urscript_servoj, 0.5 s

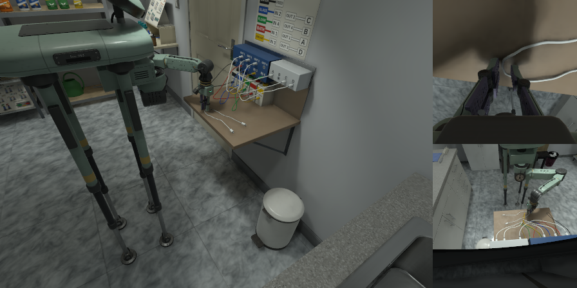R joints -82 94 83 136 -98 -93 -65, 546 75 824, 0 0 -100, 17 -99 0, 20. Torso joints 604. Base. Camera -9 -960 1495, 41 66 -63, 86 -51 2
servoj([-1.4229, 1.6368, 1.4411, 2.3823, -1.7111, -1.6167, -1.1363])
rq_move(212)
set_torso([0.604])
set_base([0.000, 0.000, 0.0000])

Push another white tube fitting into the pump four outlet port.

servoj([-1.3724, 1.7240, 1.2639, 2.3319, -1.8941, -1.6866, -1.1105])
rq_move(161)
set_base([0.000, 0.000, -0.0001])
